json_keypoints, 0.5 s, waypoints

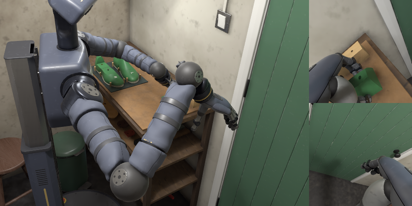R 449 -377 321, 0 0 -100, 100 0 0, 96, tips 15 -12 123, 21 106 124, 4 106 125, -13 107 122, -28 104 102. L 532 137 47, 1 0 -100, -97 -23 -1, 43, tips 15 -19 124, 23 -77 125, 7 -77 125, -10 -41 57, -21 -40 52. Base. Camera 42 -1061 925, 25 78 -57, 96 -27 5
{"right": {"points": [448.8, -376.6, 440.6, 390.8, -376.6, 320.6, 506.8, -376.7, 320.6], "thumb": [14.9, -12.1, 123.1], "index": [21.1, 105.7, 124.2], "middle": [3.9, 106.3, 125.3], "ring": [-12.5, 106.7, 121.6], "little": [-28.2, 104.4, 102.2]}, "left": {"points": [530.3, 137.1, 166.8, 501.0, 129.7, 46.4, 562.6, 144.0, 47.1], "thumb": [15.2, -18.5, 124.3], "index": [23.2, -77.0, 125.4], "middle": [6.6, -76.5, 124.8], "ring": [-9.6, -40.9, 57.5], "little": [-21.4, -40.3, 51.7]}, "base": [0.0, 0.0, 0.000]}

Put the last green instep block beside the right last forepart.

{"right": {"points": [448.4, -376.5, 440.7, 390.4, -376.5, 320.7, 506.4, -376.5, 320.7]}, "left": {"points": [530.2, 136.7, 169.4, 508.2, 131.2, 49.1, 555.2, 142.1, 49.7], "thumb": [18.1, -50.2, 115.0], "index": [21.7, -60.4, 122.2], "middle": [5.7, -61.7, 120.8], "ring": [-10.6, -42.2, 55.8], "little": [-21.4, -41.3, 50.7]}}
